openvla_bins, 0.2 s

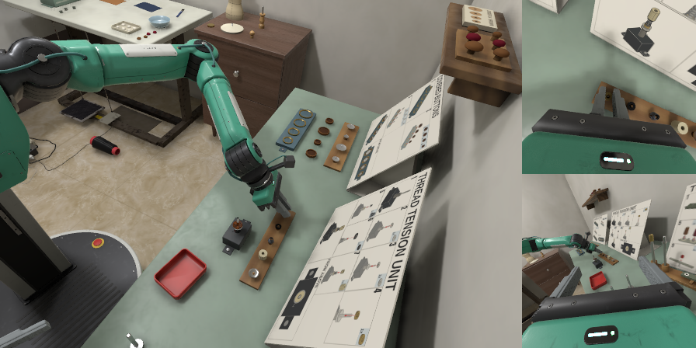R -280 262 396, 80 -33 50, 55 73 -40, 110. L 69 100 830, 54 66 53, -18 70 -69, 14. Camera 695, 8 -69 -72

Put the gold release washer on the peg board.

128 128 128 128 128 128 255 129 128 128 128 128 128 88
